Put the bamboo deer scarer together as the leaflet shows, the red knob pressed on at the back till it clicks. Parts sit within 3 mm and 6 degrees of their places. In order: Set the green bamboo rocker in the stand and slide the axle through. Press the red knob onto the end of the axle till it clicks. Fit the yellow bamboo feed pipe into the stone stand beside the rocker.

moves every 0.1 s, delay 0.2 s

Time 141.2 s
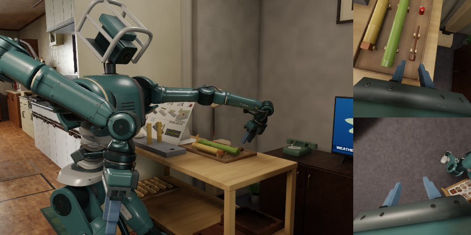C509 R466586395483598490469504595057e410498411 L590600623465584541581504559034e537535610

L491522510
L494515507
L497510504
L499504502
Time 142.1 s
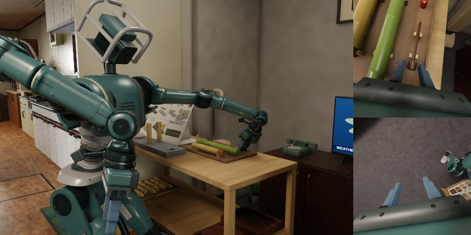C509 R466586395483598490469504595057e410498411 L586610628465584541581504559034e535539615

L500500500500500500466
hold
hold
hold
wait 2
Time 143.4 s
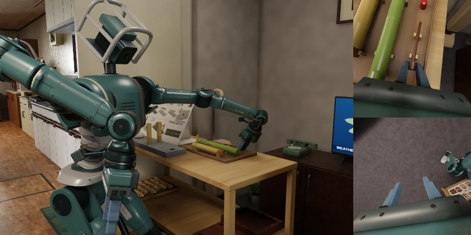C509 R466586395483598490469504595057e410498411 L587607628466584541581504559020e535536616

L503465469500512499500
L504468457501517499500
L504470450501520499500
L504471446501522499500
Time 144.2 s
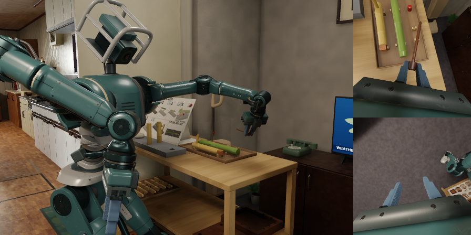C509 R466586395483598490469504595057e410498411 L589581596491584553599501515020e536519611

L498472445502528499500
L497474446503528499500
L496476449503527499500
L495481456502524499500
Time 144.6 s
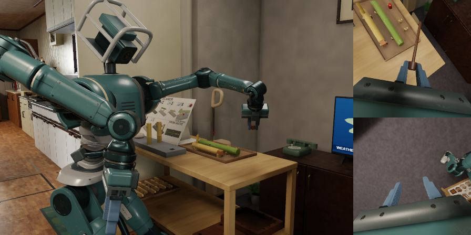C509 R466586395483598490469504595057e410498411 L588569573515582555597499475020e536511602

L496486467501518499500
L498493483501510499500
hold
L500500500
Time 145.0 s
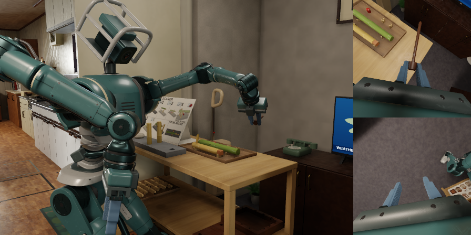C509 R466586395483598490469504595057e410498411 L587561556533580550585499447020e536507596

hold
hold
B500500503
B500500507
B500500512
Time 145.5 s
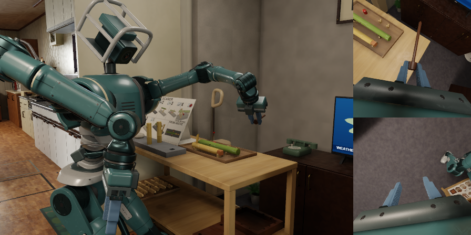C509 R466586395483598490469504595057e410498410 L587561556533580550584499446020e536507596

B500500517
B500500522
B500500527
B500501532
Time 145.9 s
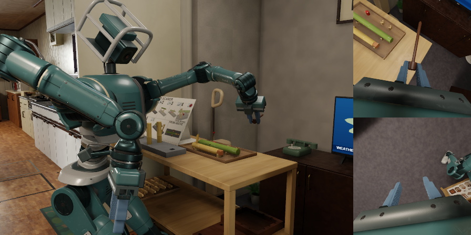C509 R471586396484598490465504594057e416498410 L586561562531580551586499449020e533507601

B500501537
B500500541
B501500545
B501500550
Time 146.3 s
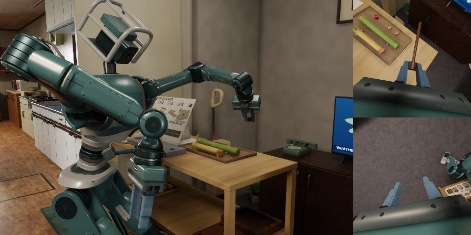C509 R485586401485598488456504590057e429498409 L583561577526580554591499458020e526507611

B500500554
B500500558
B500501562
B501501565
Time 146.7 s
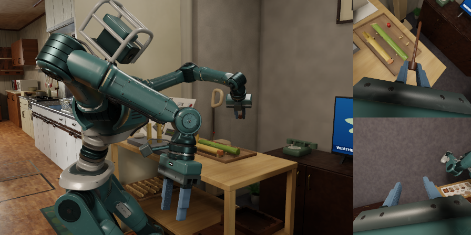C509 R505586410486598486443504582057e450498410 L575561599518580557596499472020e513507625

B501500569
B500500571
B500500575
R500500500 B500501577
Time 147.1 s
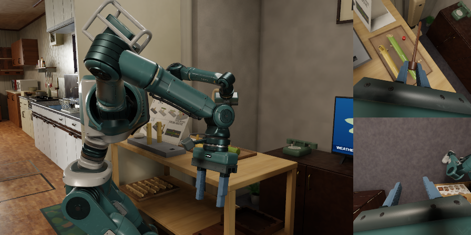C509 R529586427489598483428504569057e475498416 L560561626506580560600499491020e494507639

B501501581
B501501582
B501500583
B500500585
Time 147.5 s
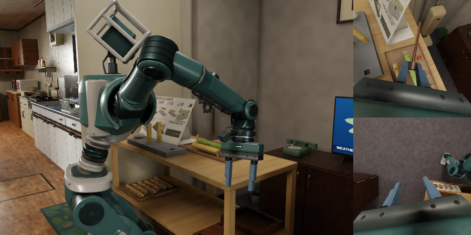C509 R552586452494598481414504551057e502498429 L537561653492580560599499514020e469507651

B500500587
B500501588
B501501588
B501501589
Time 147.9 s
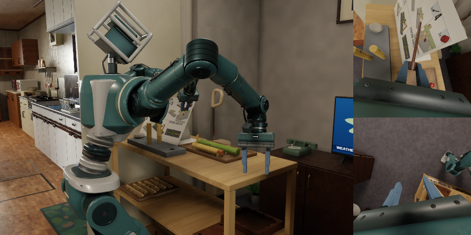C509 R569586484498598480404504528057e528498450 L504561675477580556592499539020e439507656

B501500590
B500500588
B500500589
B500501589
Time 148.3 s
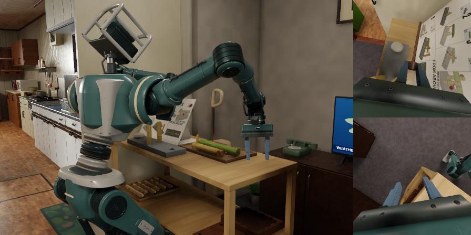C509 R579586522504598481400504502057e547498478 L466561689464580548579499561020e408507653

B501501587
B501501586
B501500584
B500500582
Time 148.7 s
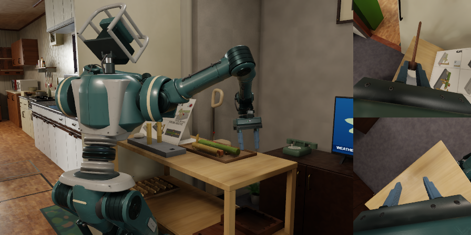C509 R578586560508598482403504476057e559498509 L426561692453580537560499580020e379507643

B500500580
B500501578
B501501576
B501501573
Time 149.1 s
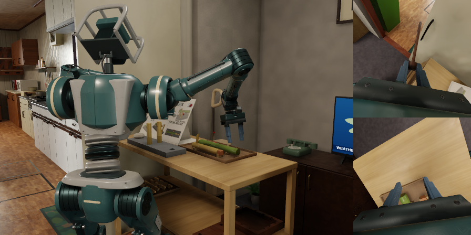C509 R568586593512598485412504454057e562498539 L389561686445580525540499592020e356507627

B500500569
B500500565
B500500562
B501500559
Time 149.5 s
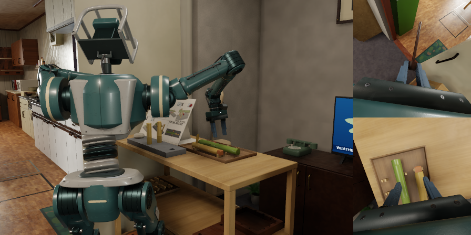C509 R553586621515598488423504436057e559498566 L359561674441580512519499598020e339507610

B501500555
B500501550
B500501546
B500500542
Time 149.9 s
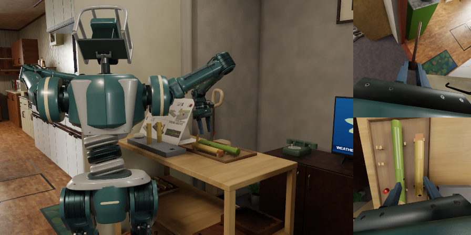C509 R538586640517598490435504424057e552498586 L337561659440580502503499600020e328507593

B500500538
B500500533
B500500528
B501500522
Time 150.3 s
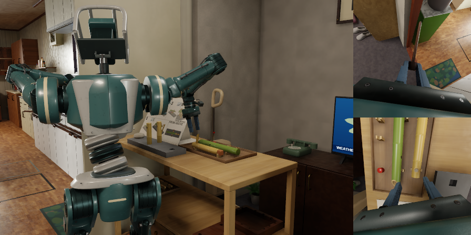C509 R525586652518598493445504417057e546498599 L323561647440580495490499600020e322507581

B501500518
B500500513
B500500508
hold
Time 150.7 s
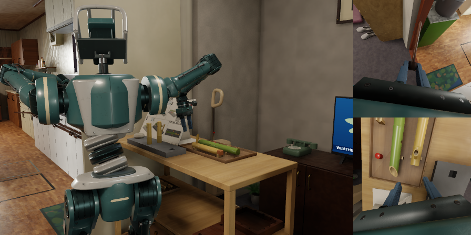C509 R517586658519598494450504413057e542498606 L316561640441580491484499599020e320507575

hold
hold
hold
hold
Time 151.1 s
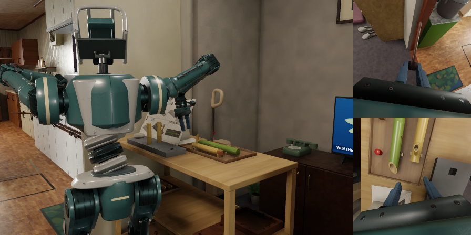C509 R516586659519598494451504413057e542498606 L315561639441580491483499599020e320507575

R501500500 L501500501
R505501500500503500500 L504498502500503500500
R511503500500506500500 L509496505500506501500
R522506499501511499500 L518492510499511501500
R532509499501516499500 L526490515499516502500
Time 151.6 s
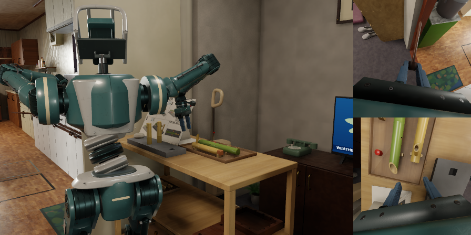C509 R517586659518598494449504414057e542498606 L316561639440580492486499599020e321507575

R539511499501520499500 L530489517499520502500
R542512500501521498500 L530489516499520502500
R536510500500518498500 L523491512499515501500
R526507500500513499500 L515495507499510501500
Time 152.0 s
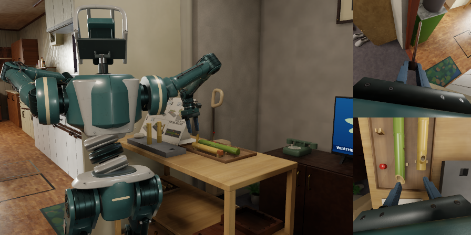C509 R531590658518598490429506429057e543498604 L327557646438578506510501599020e325503578

R514504500 L507498503
R505501500501502499500
hold
R500500500500500500500
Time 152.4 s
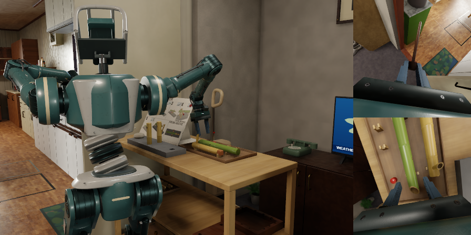C509 R541593658517598488419507441057e544499603 L333555648438577513522502597020e326503578

hold
hold
hold
R500505500
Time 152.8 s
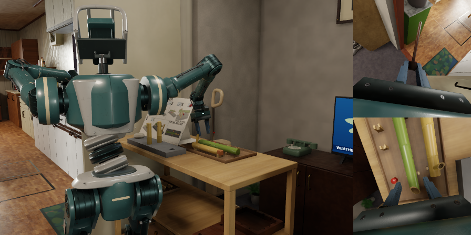C509 R541593658517598488419507442057e544499603 L333555648438578513522502597020e326503578

R501511500
R503520499
R504527499
R505528499
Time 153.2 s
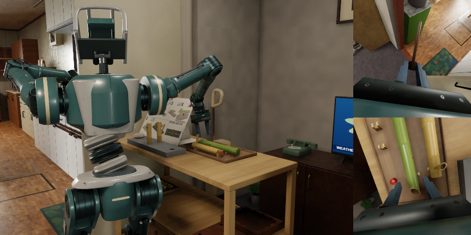C509 R541598658517598488419507442057e545501605 L333555648438578513522502598020e326503578

R504524498
R503516498
R502510498
R501504500500500500500
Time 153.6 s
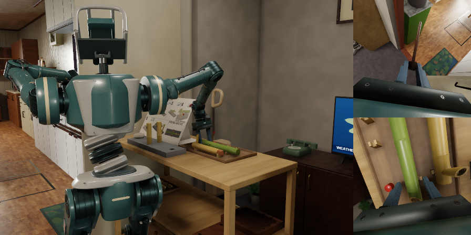C509 R543608658517598488419507442057e546507607 L333555648438578513522502598020e326503578

hold
hold
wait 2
R500500500500500500460
R500500500500500500460
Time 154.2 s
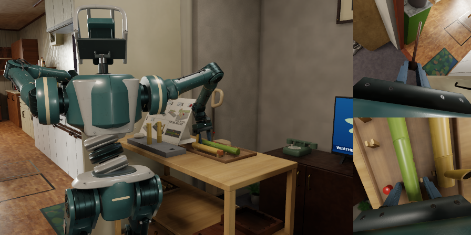C509 R543609658517598488419507442057e546508607 L333555648438578512522502598020e326503578

R500500500500500500460
R500500500500500500490
R500500500500500500490
R500500500500500500490
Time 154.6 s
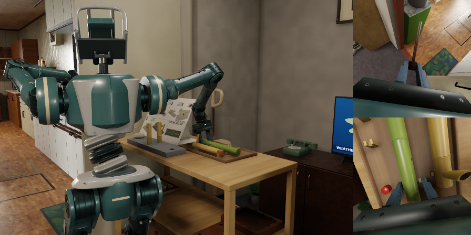C509 R543609657517598488419507442047e546508607 L333555648438578513522502598020e326503578

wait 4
R500500500500500500511
hold
hold
hold
R501500499
R501500498499500500500
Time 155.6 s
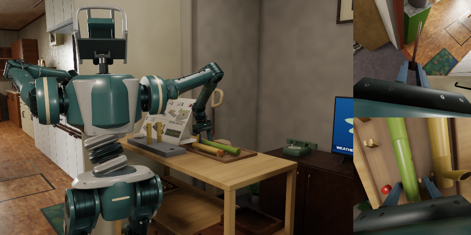C509 R543609657517598488419507442058e546508607 L333555648438578513522502598020e326503578

R502500497498500499500
R504500495497500498500
R505500493497500498500
R505500493497500499500
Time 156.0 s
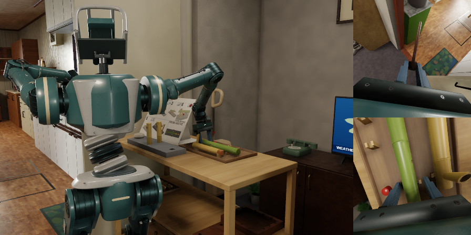C509 R544609656518597485419506441058e546508607 L333555648438578513522502598020e326503578

R503500495
R502500498
hold
hold
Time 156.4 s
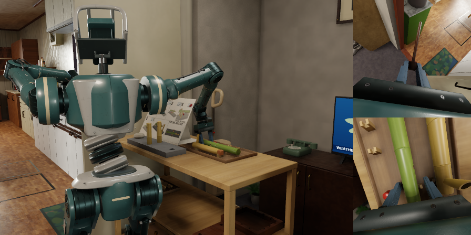C509 R546609654519597483419505441058e546508607 L333555648438578513522502598020e326503578

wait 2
R500500500499500500460
R500500500499500500460
R500500500500500500460
R500500500500500499490
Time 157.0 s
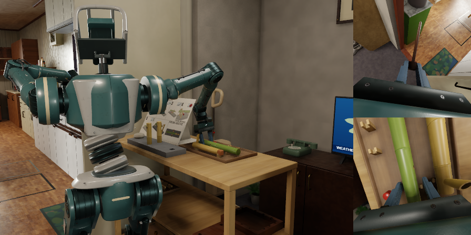C509 R546609654519597482419505441048e546508608 L333555648438578513522502598020e326503578

R500500500500500499490
R500500500501500500490
R500500500501500500500
hold
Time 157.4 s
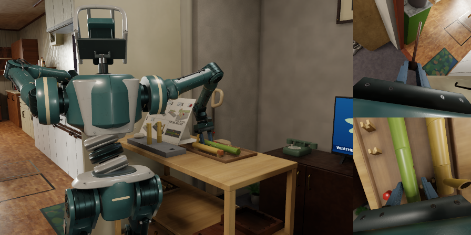C509 R546609654519597482419505441048e546508608 L333555648438578512522502598020e326503578

hold
hold
hold
R500500500500500499511
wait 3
